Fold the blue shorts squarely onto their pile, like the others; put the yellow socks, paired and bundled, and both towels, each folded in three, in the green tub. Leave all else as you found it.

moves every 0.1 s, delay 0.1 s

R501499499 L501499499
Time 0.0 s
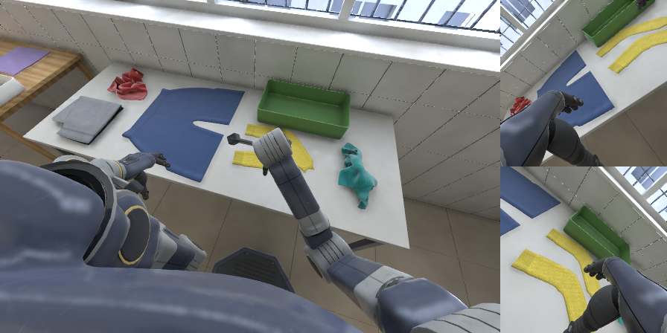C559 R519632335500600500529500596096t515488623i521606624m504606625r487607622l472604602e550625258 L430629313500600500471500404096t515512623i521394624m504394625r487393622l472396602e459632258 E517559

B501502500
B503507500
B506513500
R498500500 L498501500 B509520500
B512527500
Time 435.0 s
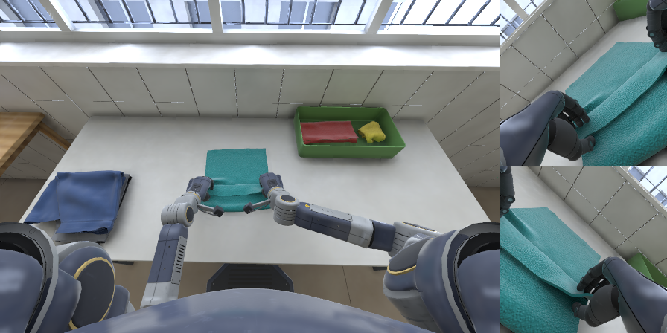C558 R516671328496598521482479596019t515528624i521560626m504563625r488563622l473567610e597615265 L461671324502598520488521403022t515473624i521435625m504435625r488437621l473436609e455626211 E500558

R499499503t500505500i500493500m500495500r500495500l500494500 L500499502501500500500t500495500i500504500m500505500r500505500l500505500
R499499503501500500500t500505500i500493499m500495500r500495500l500494500 L501499502t500495500i500504500m500505500r500505500l500505500
R499499502t500505500i500492499m500495500r500495500l500494500 L501499502t500495500i500504500m500505500r500505500l500505500
R500499501501500500500t500506500i500493499m500494500r500495500l500494500 L500499502501500500500t500495500i500504500m500505500r500505500l500505500
R500500501t500507500m500494500r500495500l500494500 Lt500495500i500504500m500505500r500505500l500505500
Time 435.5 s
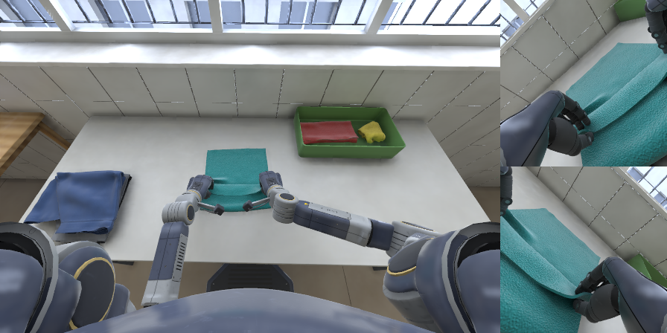C558 R516671329496598521482478596006t515532625i521552626m504555626r488555622l472558610e596616265 L462671326502598521488521403008t515466625i521441625m504443625r488445622l472444609e455626212 E500558

Rt500508499m500494499r500495500l500494500 Lt500495500i500505500m500505500r500505500l500505500
Rt500504499m500493499r500495500l500494500 Lt500494500i500505500m500506500r500505500l500505500
Rt501518494i499492497m500494497r500496500 Lt500494499i500505500m500506499r500505500
Rt503530488i498486494m501492495 Lt499493500i500505500m500507499r500503500
Rt504539482i498481491m501490494 Lt499495499i500506499
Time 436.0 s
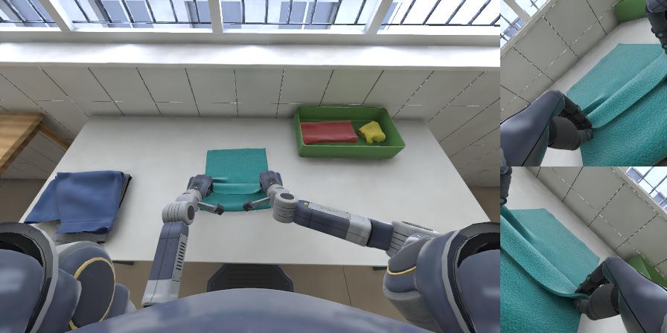C558 R516671330496598522482478596001t515534626i521549625m504551626r488548622l472549610e596616265 L462671326502598522488522403000t516462625i521448626m503448627r488452622l472451609e455626212 E500558

Rm501490494 Lt500490496m501506497
Lt502476491i499510496m502510495
Lt503465484i498515493m502513493
Lt504463482i498515492m501514493
hold
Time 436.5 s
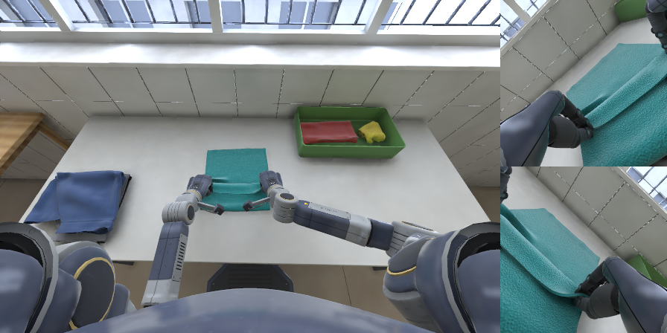C558 R516671330496598522482478596000t515536625i521549625m504550625r488547622l472549610e596616265 L462671326502598522488522403000t517460626i522453624m507448628r488453622l472452609e455626212 E500558

Li496514493
hold
hold
Li497516492
hold
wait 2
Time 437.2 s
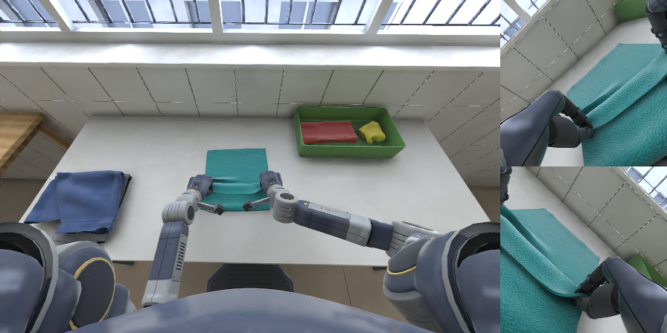C558 R516671330496598522482478596000t515536625i521549625m504550625r488547622l472549610e596616265 L462671326502598522488522403000t517460626i521451625m508448628r488453622l472452609e455626212 E500558

R500497499 L500498499
R500495498 L500495499
R500492498 L500492499
R500490498 L500489499
R500488499 L500489498
R500489499t504535483 L499489498
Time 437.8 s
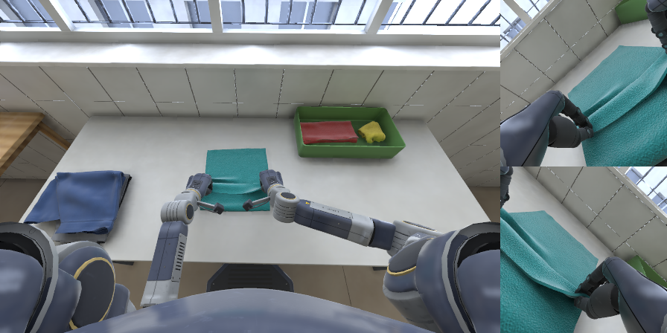C558 R516668329496598522482478596000t515537625i521549625m504549625r488547622l472549610e597615266 L462668326502598522487522403000t517460626i521451625m508448628r488453622l472452609e455626212 E500558

R499491499 L499491499
R499494499 L500494500
R500497499 L500497500
hold
hold
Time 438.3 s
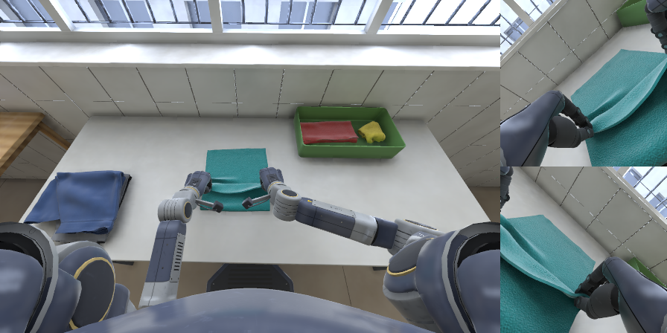C558 R516664329496598522482478596000t515537625i521549625m504549625r488547622l472549610e597615266 L462664326502598522488522403000t517460626i521451625m508448628r488453622l472452609e455626212 E500558

hold
L500499499501500499500t501469485i499513494m497512493r499497500l499497501
L501498500502500499500t499491495i500496500m496497497r499486502l497486502
L502497500503501500500t498516499i501476501m497478499r498471501l499474501
L502497500503501500500t498526500i501471501m498472500r499472500l501473499
L501498500503500499500t499530500i500477499m498477498r501482499
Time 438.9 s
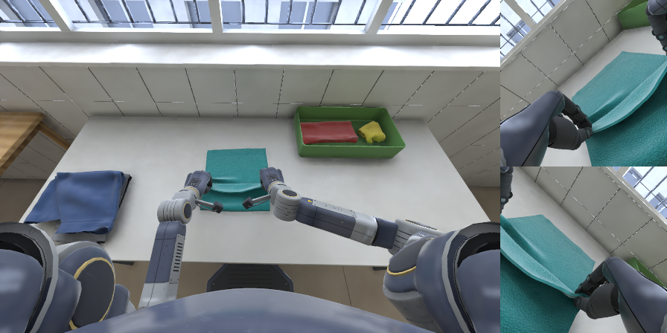C558 R516664329496598522482478596000t515537625i521549625m504549625r488547622l472549610e597615266 L462663326503597524487525404001t516459624i521444626m505440627r486438623l469437611e455626211 E500558

L501498500504500499500t499516500i500486499m499489498r502492499l502490499
L502499500504501500500i500495499m500498498l501495499
L502499500503501500500t500501500i500498500m500501500
L501500499503500499500
L500500499504500499500
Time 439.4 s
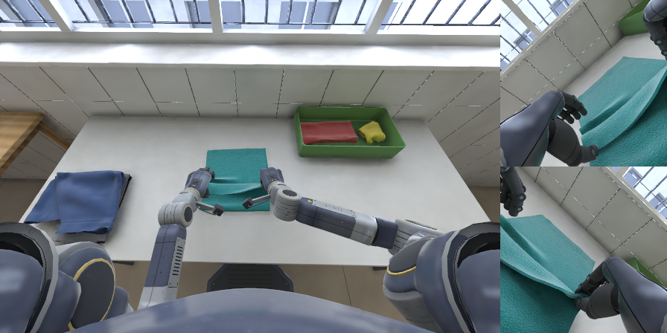C558 R516664329496598522482478596000t515537625i521549625m504549625r488547622l472549610e597615266 L463662327504595530486531406053t515487624i521419625m504419625r488420622l472417609e454625210 E500558

L500500499504500500500
L501501498504500500500
L501502498504500499500
L500503499504500499500
L500504499504500500500
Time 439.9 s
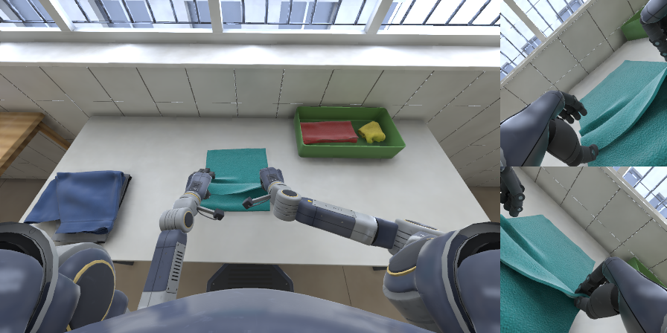C558 R516664329496598522482478596000t515537625i521549625m504549625r488547622l472549610e597615266 L464663327505593537487538408052t515487624i521419625m504419625r488419622l472417609e454624207 E500558

L501505498503500500500
L500505498503500499500
L500506498504500499500
L499505498
L499504498502500500500
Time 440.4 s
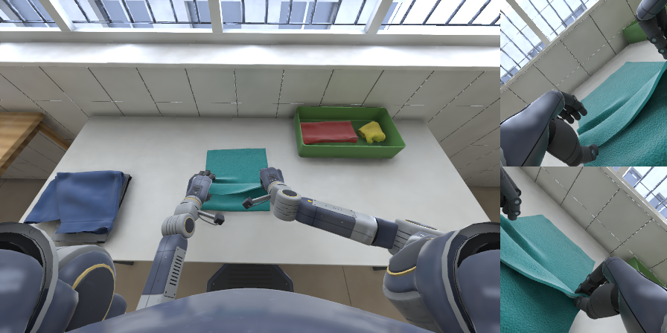C558 R516664329496598522482478596000t515537625i521549625m504549625r488547622l472549610e597615266 L464666327506590543487544411052t515487624i521419625m504419625r488419622l472417609e451623205 E500558

hold
hold
hold
R500496499
R499493498499500500500
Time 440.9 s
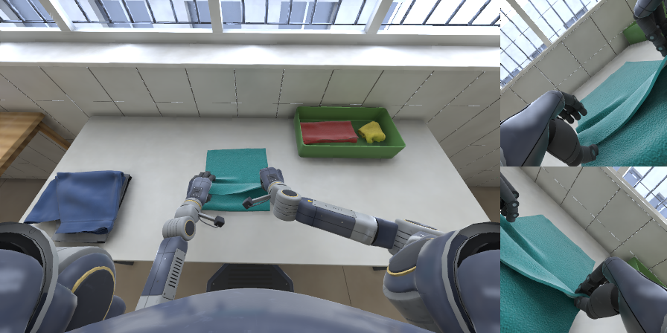C558 R516664329496598522482478596000t515537625i521549625m504549625r488547622l472549610e597615266 L464667326506589545487545412052t515487624i521419625m504419625r488419622l472417609e450622204 E500558

R499490498498500500500
R499488497497500499500
R499486497497500499500
R499486497498500500500
R499486497498500500500e499497507
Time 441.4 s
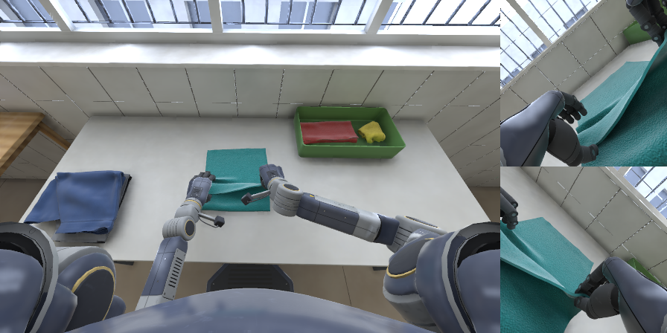C558 R516658328497598518482482597000t515537625i521549625m504549625r488547622l472549610e597614268 L464667326506589545487545412052t515487624i521419625m504419625r488419622l472417609e450622204 E500558

R499487497497500499500e498497508
R499489498e498498506
R499493498499500500500
R499496498499500500500
hold
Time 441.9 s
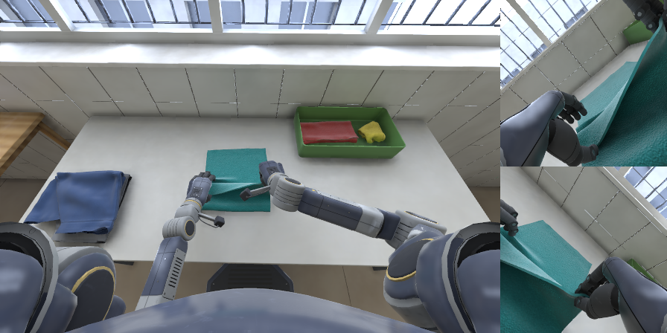C558 R515652327497599514481486597000t515537625i521549625m504549625r488547622l472549610e597613270 L464667326506589545487545412052t515487624i521419625m504419625r488419622l472417609e450622204 E500558

hold
hold
L503499498
L506499497
L508500496
L510500496
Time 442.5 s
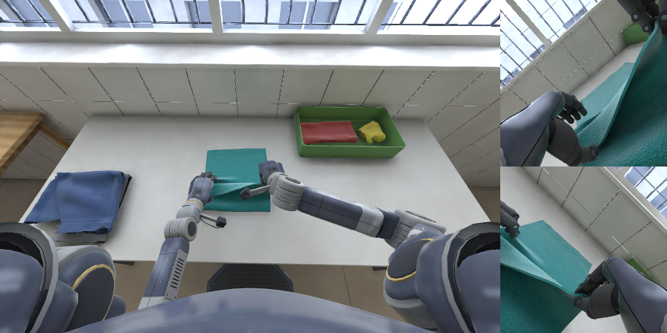C558 R515652327498599514481486597000t515537625i521549625m504549625r488547622l472549610e597613271 L465667326506589545487545412052t515487624i521419625m504419625r488419622l472417609e451622204 E500558

L511500498
L512500499
L512501500
L511501502
L507500504
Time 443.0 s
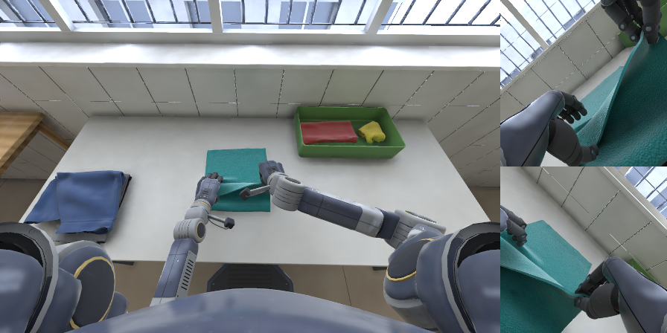C558 R515652327498599514481486597000t515537625i521549625m504549625r488547622l472549610e597613271 L471667325506589545487545412052t515487624i521419625m504419625r488419622l472417609e457621203 E500558

L503500506
L500500509
L498499510
L495498509
L492498507
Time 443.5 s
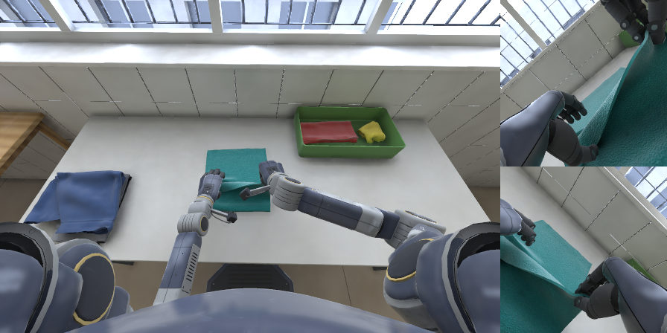C558 R515652327497599514481486597000t515537625i521549625m504549625r488547622l472549610e597613271 L472667330506589545487545412052t515487624i521419625m504419625r488419622l472417609e458624207 E500558

L490498504
L489498502
L489498501
L489498500
L491498500
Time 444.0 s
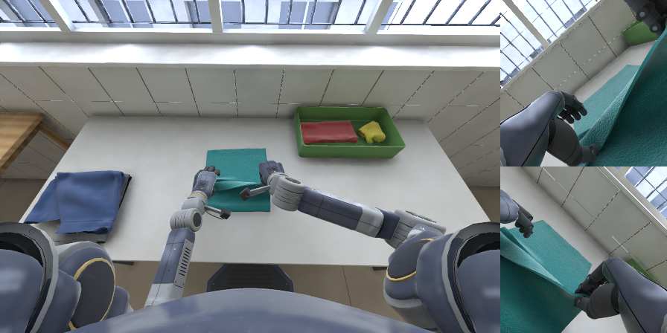C558 R515652327497599514481486597000t515537625i521549625m504549625r488547622l472549610e597613271 L467666332506589545487545412052t515487624i521419625m504419625r488419622l472417609e454625210 E500558

L493498500
hold
hold
L499500499
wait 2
L499497497
R500499499 L499494494
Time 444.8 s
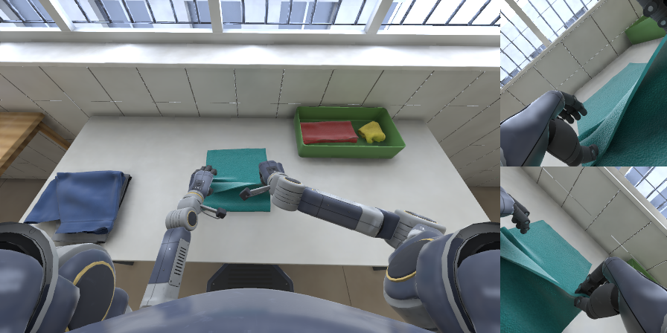C558 R515652327497599514481486597000t515537625i521549625m504549625r488547622l472549610e597613271 L464666332506589545487545412052t515487624i521419625m504419625r488419622l472417609e453625210 E500558

R500497499 L499492492
R500496499 L500492490e504495491
R500495498 L501495488e504494489
R499495497 L503499486e502493488
R499494497 L505501487e501493489
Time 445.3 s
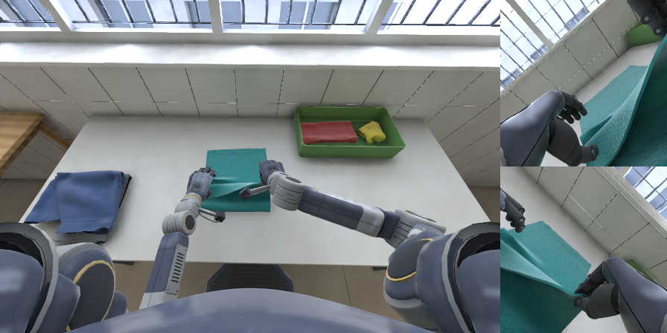C558 R515651327498599514481486597000t515537625i521549625m504549625r488547622l472549610e597613271 L464663328506589545487545412052t515487624i521419625m504419625r488419622l472417609e454623205 E500558

R498492497 L507503488e503494490
R499491497 L508504491e504496494
R499491497 L509505495e505498498
R499492497 L508506498e505499500
R499494498 L505505499e504500501
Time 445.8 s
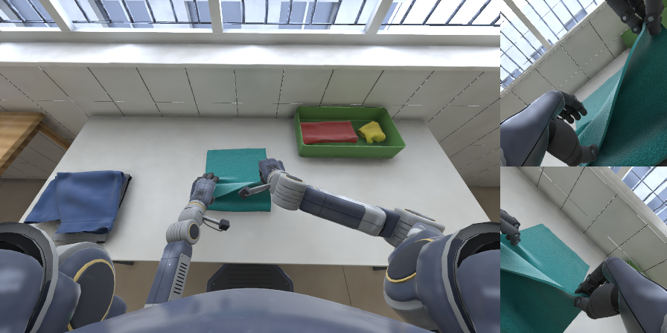C558 R515647326498599514481486597000t515537625i521549625m504549625r488547622l472549610e596613272 L468665323506589545487545412052t515487624i521419625m504419625r488419622l472417609e456620201 E500558

R500496499 L503502499e501500501
R500498499
hold
hold
hold
L502500498
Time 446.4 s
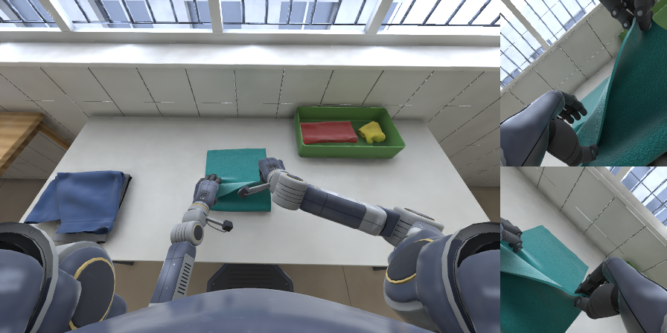C558 R514645325498599514481486597000t515537625i521549625m504549625r488547622l472549610e596613272 L470666323506589545487545412052t515487624i521419625m504419625r488419622l472417609e456620201 E500558

L504500497
L506500497
L507500497
L509500498
L509500499
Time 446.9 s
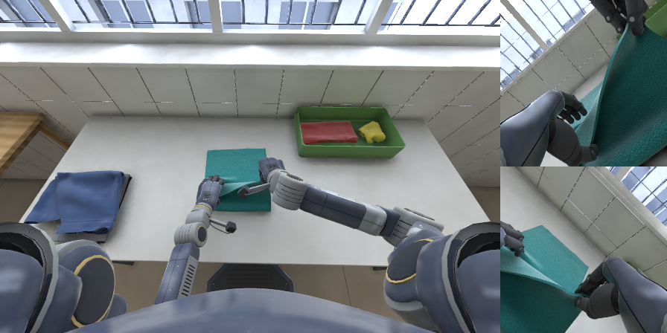C558 R514645325498599514481486597000t515537625i521549625m504549625r488547622l472549610e596613272 L473667322506589545487545412052t515487624i521419625m504419625r488419622l472417609e459619200 E500558

L508501501
L508501503
L505500505
L501500506
L500500508
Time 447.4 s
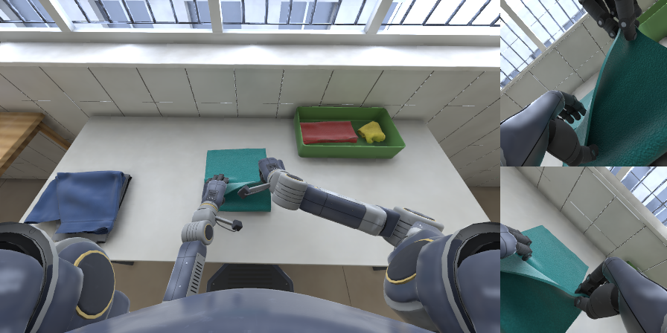C558 R514645325497599514481486597000t515537625i521549625m504549625r488547622l472549610e596613272 L477667324506589545487545412052t515487624i521419625m504419625r488419622l472417609e463619202 E500558

L500500509
L500499509
L499498508
L500499505
L500499504
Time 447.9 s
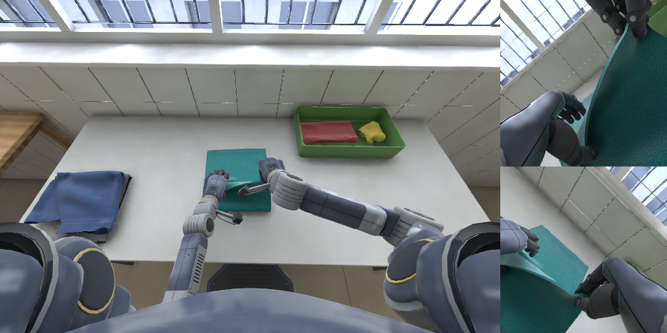C558 R514645325497599514481486597000t515537625i521549625m504549625r488547622l472549610e596613272 L477667329506589545487545412052t515487624i521419625m504419625r488419622l472417609e464622206 E500558

hold
hold
hold
hold
L500498498503500499500t500495500i500505500m500505500r500505500l500506500
L499497497505500499500
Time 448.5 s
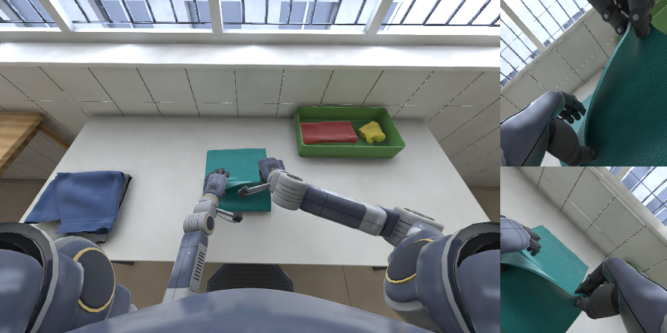C558 R514645325497599514481486597000t515537625i521549625m504549625r488547622l472549610e596613272 L477667330506589545487546412052t515487624i521419625m504420625r488420622l472417609e464623207 E500558

L499498497505500499500t500495500i500505500m500505500r500505500l500506500
L499498497506500499500t500496500i500504500m500505500r500506500l500506500
L499498497506500499500t500496500i500505500m500505500r500506500l500506500
L499498498506500500500t500496500i500504500m500505500r500506500l500506500
L500498498506500499500t500496500i500504500m500505500r500506500l501505500
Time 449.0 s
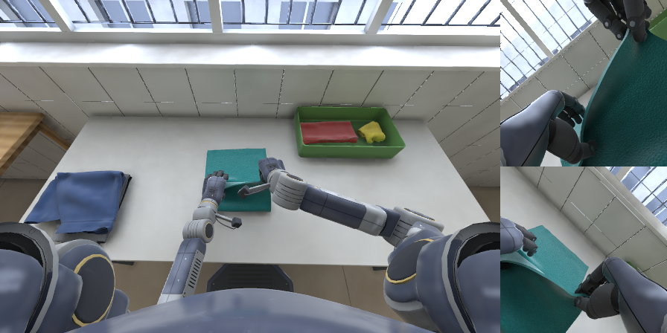C558 R514645325497599514481486597000t515537625i521549625m504549625r488547622l472549610e596613272 L477665329508583555488555417036t515479624i521428625m504428625r488429622l472428609e458622205 E500558

L500498497505500499500t500496500i500504500m500505500r500506500l501505500
L499499497503500500500t500496500i500504500m500505500r500506499l500505500
L499501497t500496500i500504500m500505500r500506499l500505500
L500502497t500495500i500504500m500505500r500506500l500505500
L500501497t500495500i500504500m500505500l500505500
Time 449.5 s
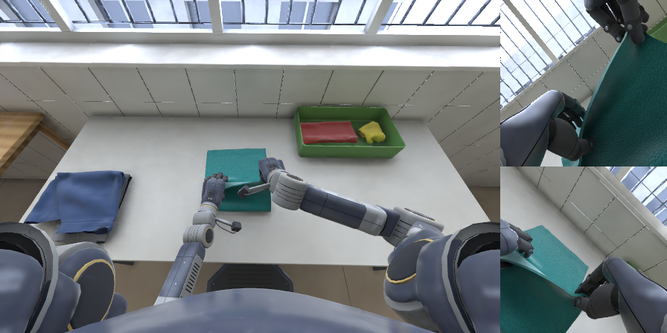C558 R514645325497599514481486597000t515537625i521549625m504549625r488547622l472549610e596613272 L477665328508580560488560421023t515474624i521434625m504436625r488439621l472436609e454622203 E500558

L499501497499500500500t500495500i500504500m500505500r500505500l500505500
L499501498497500500500t500495500i500504500m500505500r500505500l500505500
L499501498496500500500t500495500i500504500m500505500r500505500l500505500
L500500498497500501500t500495500i500505500m500505500r500505500l500505500
L500500498497500501500t499495500i500505500m500505500r500505500l500505500
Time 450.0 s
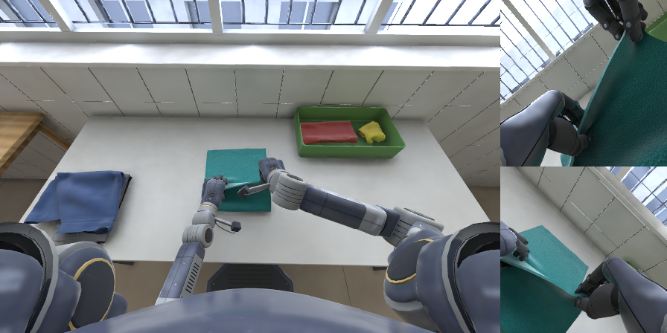C558 R514645325498599514481486597000t515537625i521549625m504549625r488547622l472549610e596613272 L476666327508582556488557418008t516466624i521440625m504444625r488446622l472444609e455621203 E500558

L500500499497500500500t499495500i500505500m500505500r500505500l500505500
L500499499497500500500t500495500i500505500m500506500r500504500l500505500
L499499500497500500500t500494500i500506500m500506500
L499499500496500501500t500491499i500507499
L500499501497500501500t500495498i500508498
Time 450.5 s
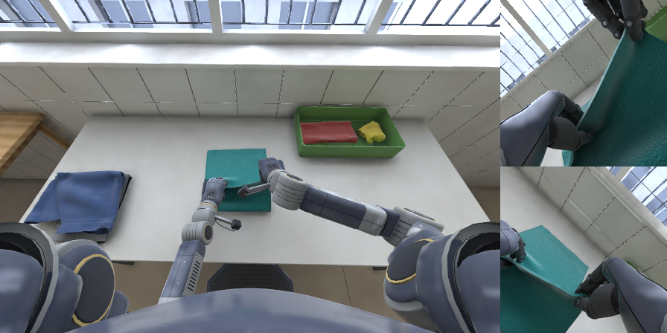C558 R514645325498599514481486597000t515537625i521549625m504549625r488547622l472549610e596613272 L476666327507586551488551415001t515464626i521445627m503450627r488453622l472451609e459621203 E500558

L500499500497500500500t501487496m501505497
L500500500497500500500t502474490i498513495m501509495e509500503
Lt504462484i498518492m501511494
Lt505460481i498520491m502512494
Lt506461481m503511494
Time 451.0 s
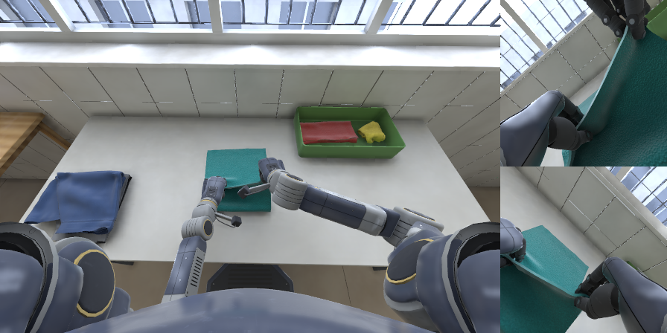C558 R514645325497599514481486597000t515537625i521549625m504549625r488547622l472549610e596613272 L476666327507588547487547413000t513463626i518446626m502451626r488453622l472451609e463621204 E500558

hold
hold
hold
hold
L499498499
R500500498499499501500 L499495498499501500500
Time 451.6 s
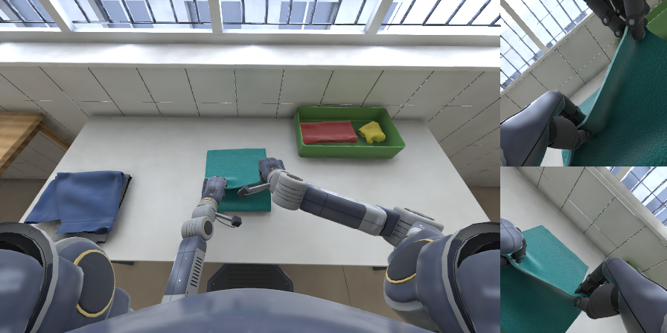C558 R514645325497599514481486597000t515537625i521549625m504549625r488547622l472549610e596613272 L476666327507588547487547413000t514463626i520447626m505451627r488453622l472451609e463621204 E500558

R501500498497499501500 L499490496498502500500
R502500496495498502500 L498485495497502501500
R502500494494497502500 L497482493496502501500
R503500493494497502500 L497482492496503501500
R502500492494497502500 L498483490496503501500
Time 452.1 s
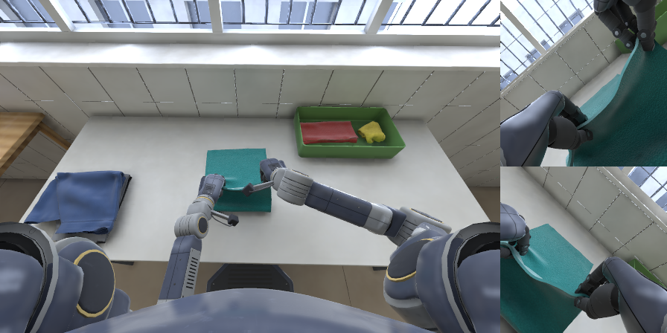C558 R515646323494600506478493597000t515537625i521549625m504549625r488547622l472549610e598612272 L475659325507591542484542411000t514463626i520447626m505451627r488453622l472451609e463620203 E500558

R501500490494497502500 L498484488496503501500
R501500488494497502500 L497485486496503501500
R502500486495498501500 L497486485496503501500
R502500485495498501500 L498486483495503501500
R501500483495498501500 L498488482495503501500
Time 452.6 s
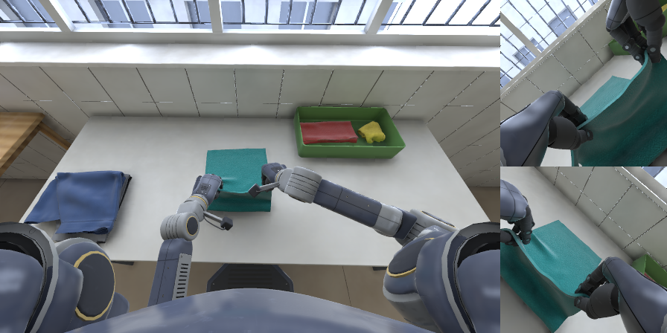C558 R516646317491599495474503596000t515537625i521549625m504549625r488547622l472549610e601610270 L474651317508594534478535409000t515463626i520447626m505451627r488453622l472451609e463618200 E500558

R501500483495498500500 L498490481496503501500
R500500482495498500500 L499493481496503501500
R500501482495497501500 L499496481495503501500
R501501482496497501500e507496496 L498498481496503501500
R501500481497498500500e506495497 L499499481496503501500
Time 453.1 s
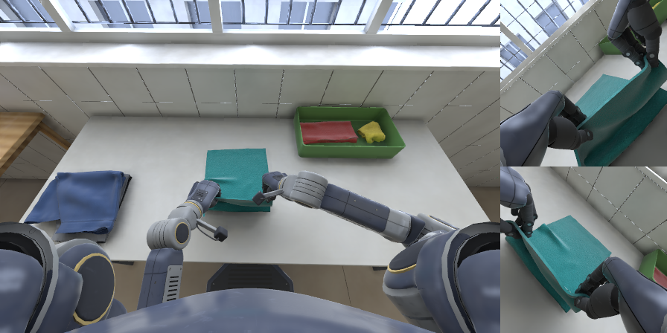C558 R517647308490598485469511594000t515537625i521549625m504549625r488547622l472549610e604609267 L474647307508596526472527408000t515463626i520446626m505451627r488453622l472451609e462614195 E500558

R501500480497498500500e505497496 L500500480496503501500
R500500479496497500500 L499500479497502501500
R500500480496497500500 L499500479497503501500
R500500480497497500500 L499500480497503501500e499485487
R501501480498497500500 L500500480497503501500e500483487
